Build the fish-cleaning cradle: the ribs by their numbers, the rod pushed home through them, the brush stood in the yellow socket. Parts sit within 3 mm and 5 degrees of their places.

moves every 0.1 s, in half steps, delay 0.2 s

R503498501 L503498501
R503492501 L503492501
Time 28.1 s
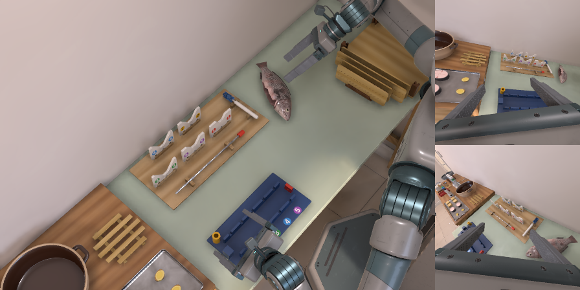C556 R546821531429568482510535593128e632819605 L498841401455560566560465572128e571863317

R503480501e500482500 L503478501e497480499
R503460501e500464500 L503460501e497462499
R503446501e500450500 L503444501e497446499
R504440499e499444498 L504438499e497440499
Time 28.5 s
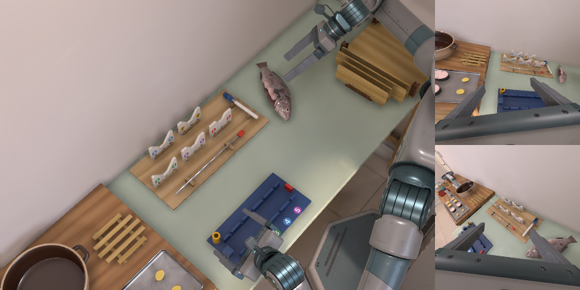C556 R546819531429568482510535593128e632817605 L498838401455560567560465572128e571860317

R504444499e500446500 L503442501e500444500
R503456501e502458499 L503456501e504456502
Re502476499
R503490501
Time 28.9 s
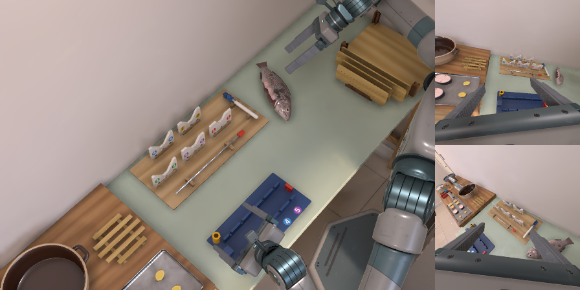C556 R546810531429568482511535593128e632807605 L498829401455560567560465572128e571851317

hold
hold
B500501500
B498508498
B496519496
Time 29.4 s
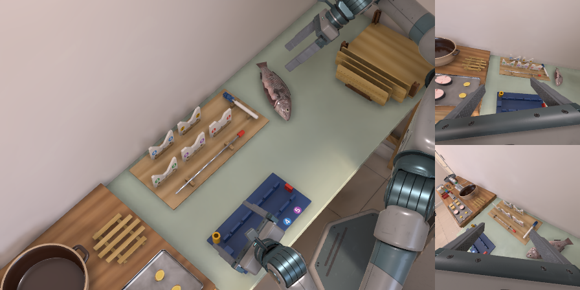C556 R546809531429568482511535593128e632806604 L498828401455560566560465572128e571850317

B494532494
B492543492
B491552490
B490558488
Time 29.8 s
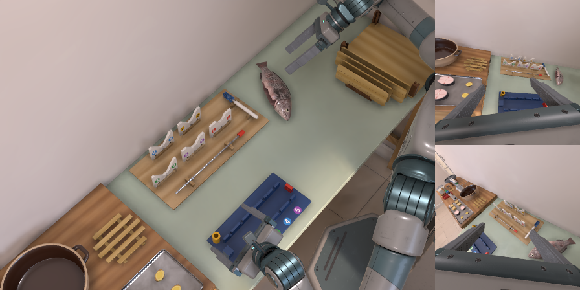C556 R545809524429568483512536593128e631806593 L495827395456560567561466571128e566850307

B489562488
B488563487
B489562488
B490558488
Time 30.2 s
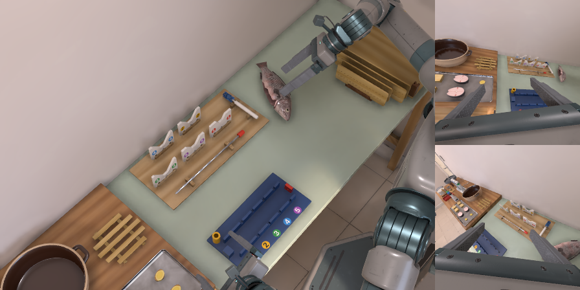C556 R539809502428568486515535592128e628806568 L485828374458560569563465569128e552850285

B491553490
B492545491
B493535493
B495523495
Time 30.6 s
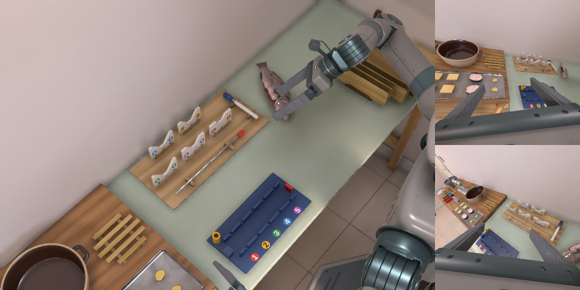C556 R533808482428568488518535592128e625806546 L474828356461560570566465567128e539849266

B498511498
hold
hold
hold
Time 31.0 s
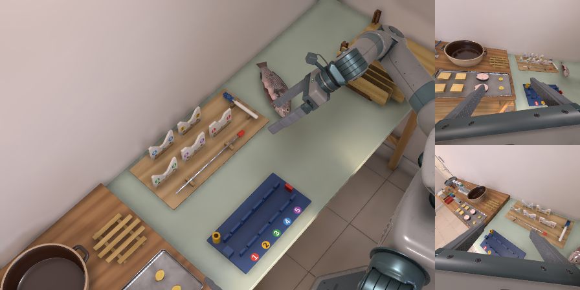C556 R531808475428568489519535592128e624806540 L471828350462559571567465566128e536849260

hold
hold
hold
hold
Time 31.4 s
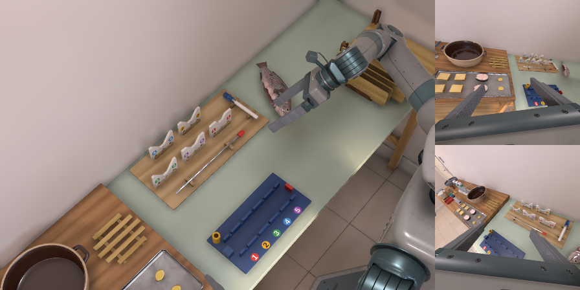C556 R531809476428568489519535592128e624806541 L471828351461560570567465566128e536850261

hold
hold
R500502500
R492506503499504498500
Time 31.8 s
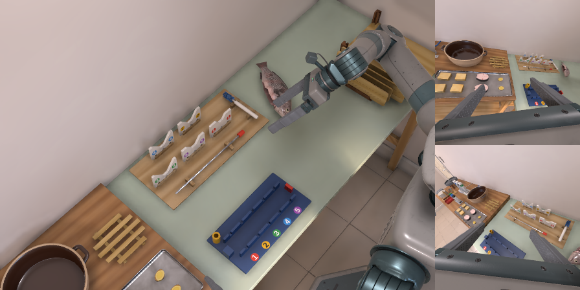C556 R531808475428568489519535592128e624806540 L471828350462560570567465566128e536850260

R481516508498506497500e492496498
R469526514498510494500e484492498
R457538519497514492500e482488498
R449550525499516491500e475490495
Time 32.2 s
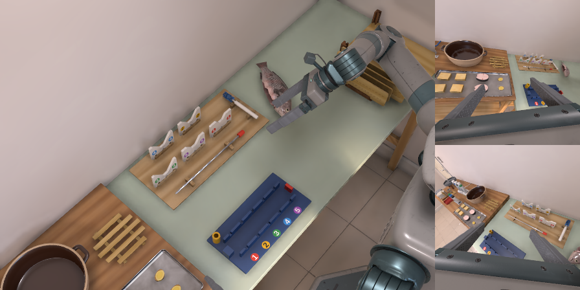C556 R529810476428569490522536591128e622806540 L471828350461560570567465566128e536850260

R442562532500520490500e468488493
R438574540502522489500e469486494
R436586548504526488500e467482494
R437594557508528487500e464482493
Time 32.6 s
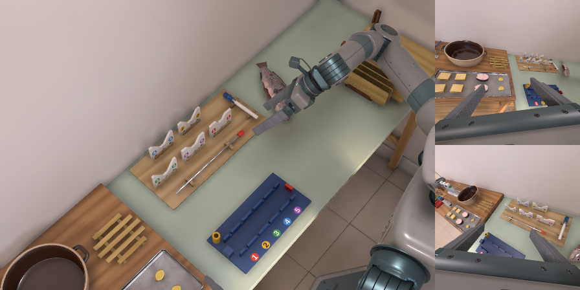C556 R520819480432573496532534588128e618804539 L471828350461560570567465566128e536850261

R441600567511528488500e463482491
R448602576515528490500e466478492
R455604584518528490500e464478490
R464600590522526493500e467476491
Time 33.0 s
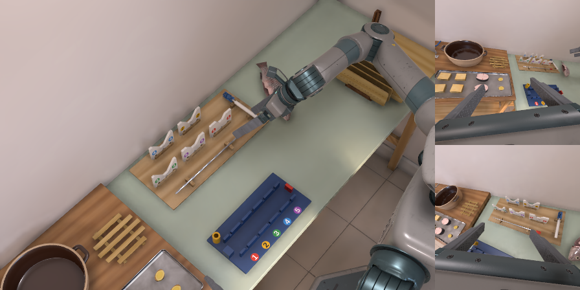C556 R508835489438578510548528583128e612801538 L471828350461560570567465566128e536850260

R473592596524524493500e465480488
R481584597525522495500e468480488
R488572596525520495500e472480490
R493560589524516496500e474482491
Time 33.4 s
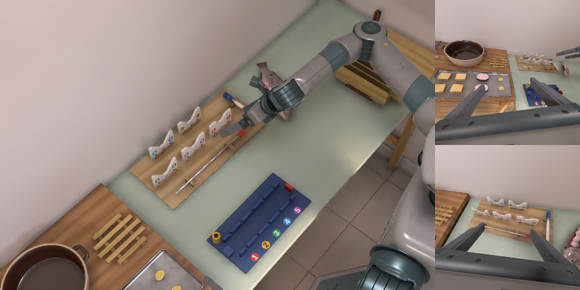C556 R502852504444578528561515578128e607797536 L471828350461560570567465566128e536849261

R498546579521512498500e481480494
R501534565518510498500e484488494
R503524551513508498500e487492495
R504514534509504499500e489496495
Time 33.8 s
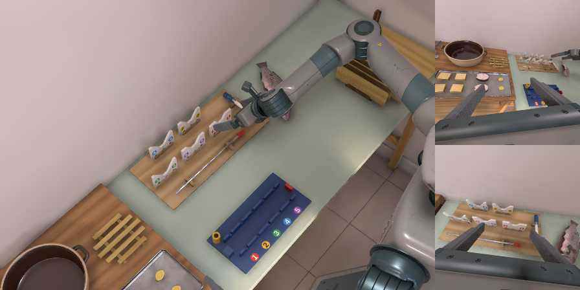C556 R500862518449575543568504573128e604794535 L471828350462560570567465566128e536850260

Re493494497
hold
hold
hold
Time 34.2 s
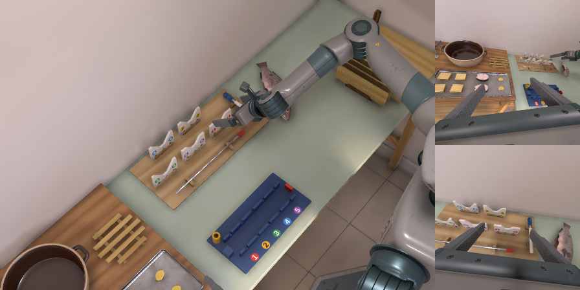C556 R499865524451573548570500572128e603793535 L471828350462560570567465566128e536850260

R503498501
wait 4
R506496501
hold
hold
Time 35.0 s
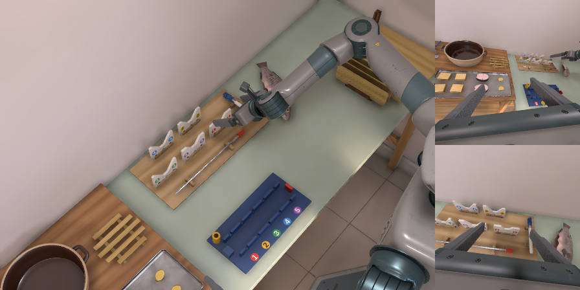C556 R500865524451573548570500572128e603793535 L471828350462560570567465566128e536850260

R503498501
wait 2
R494520509500500500496
R485544517
R473578531
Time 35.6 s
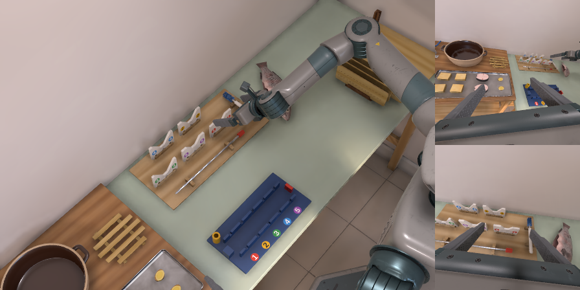C556 R500865524451573548570500572125e603793535 L471828350462560570567465566128e536850260

R462600540e473560482
R462606543501500502500e468560478
R465602538
R474586530501500502500
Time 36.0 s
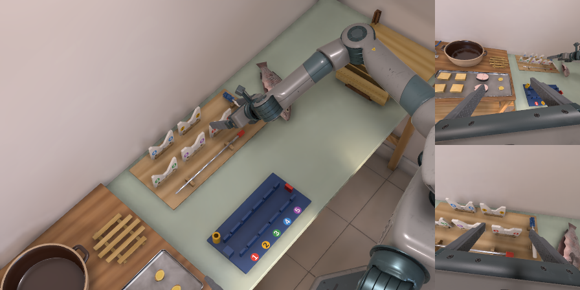C556 R494877529451573548570500572124e599801532 L471828350461560570567465566128e536850260

R481566522
R489540512
hold
hold
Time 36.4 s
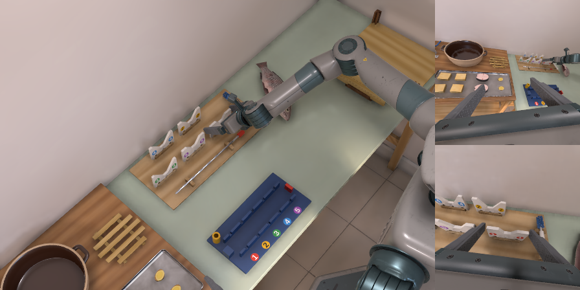C556 R489892534451573548570500572124e596809529 L471828350462560570567465566128e536850260

R503500501
hold
hold
R503498501500500500460
R503498501500500500460
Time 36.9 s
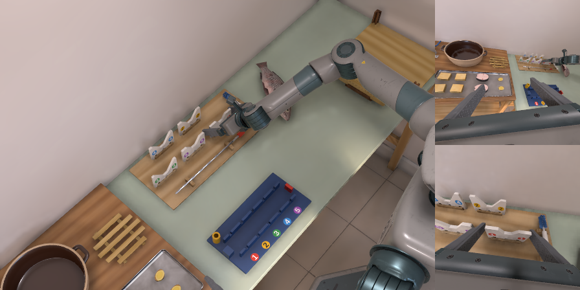C556 R489893534451572548570500572124e596810529 L471828350462560570567465566128e536850260

R503498501500500500460
R503498501500500500490
R503486501500500500490
R503464501500500500490
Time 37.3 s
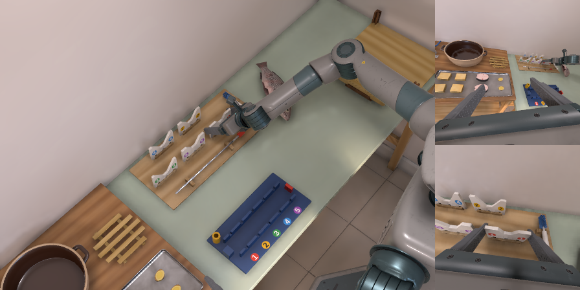C556 R489893534451573548570500572109e596810529 L471828350462560570567465566128e536850260

R503430501e501458509
R503398498e510438515
R504384481500492500500e510432515
R504392449500480500500e518434516
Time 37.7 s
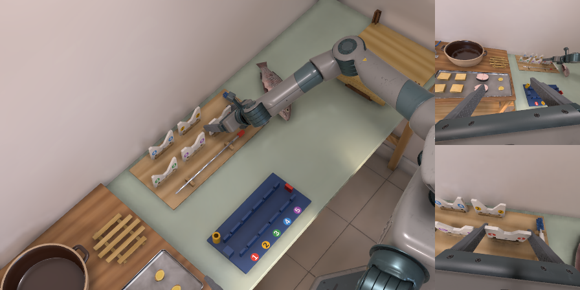C556 R489884534451572548570500572109e596804531 L471828350462560570567465566128e536850260

R505420415500468500500e519450514
R506454392500458500500e513472508
R506480377500454500500e512486507
R507492372498450501500e507496503
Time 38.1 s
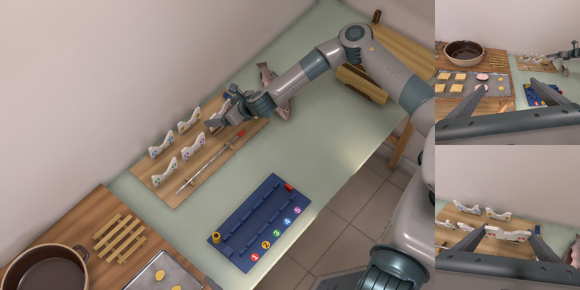C556 R490870523444572540558500581109e599795533 L471828350462560571567465566128e536850261

R508498369498450501500e504496502
R509498368498450501500e496498498
R509498368500450500500e489496495
R511498367500450500500e487492495
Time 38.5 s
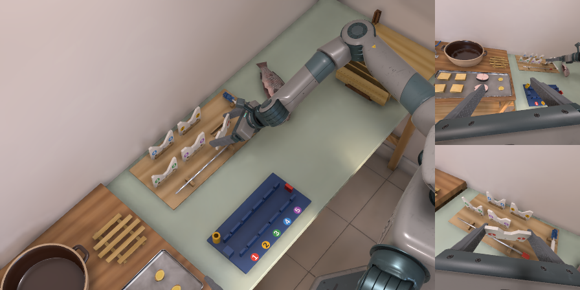C556 R491869501435572523533500594109e600794534 L471828350462560570567465566128e536850261

R512498368499450498500
R514500367497448499500
R512498368497448499500e475490488
R515498369498450501500e471490486
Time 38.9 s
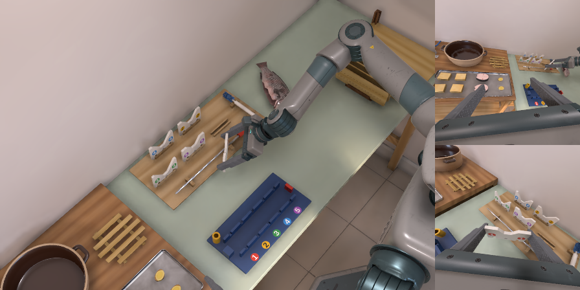C556 R493869479431573504505500600109e598793532 L471828350462560570567465566128e536850261

R514496367500450500500e463488481
R517498368500450500500e458486478
R517498368500450500500e448480470
R518498369500450500500e446472467
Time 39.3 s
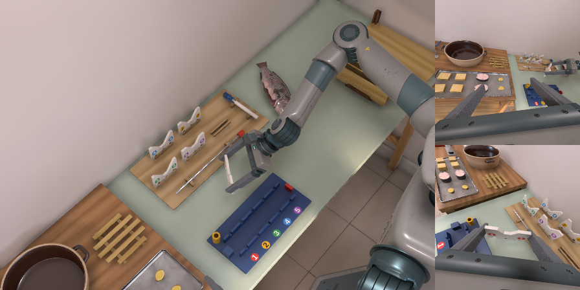C556 R495869457433573484476500597109e592791529 L471828350461560570567465566128e536849261

R518496369500450500500e439470459
R518496369500450500500e438466455 Le498498501
R519498371498450501500e435464450
R520502373498450501500
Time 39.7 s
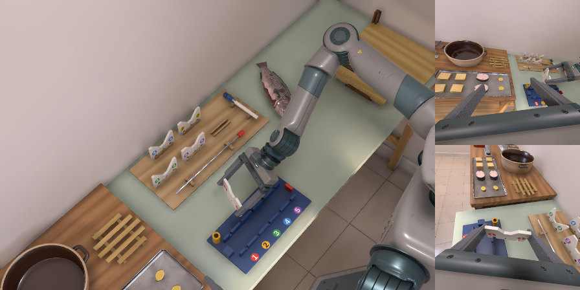C556 R498869436440573466450499586109e583787523 L471828350462560570567465566128e537849261

R516508392500458500500
R513522423500470500500
R510528457499482498500
R508520483
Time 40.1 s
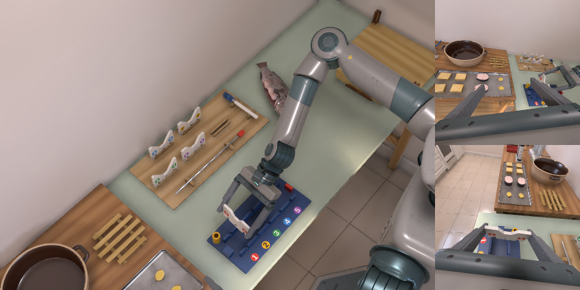C556 R500871417451573452430499571109e573783514 L471828350462560570567465566128e536850260

hold
R504502499
hold
hold
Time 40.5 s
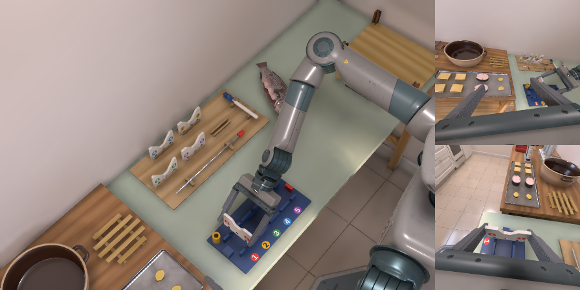C556 R501873415453573450427501569109e571784513 L471828350462560570567465566128e536850260

hold
hold
R504516502
R504536502501500502500e498540501
R504556502e500560500 Le500500500
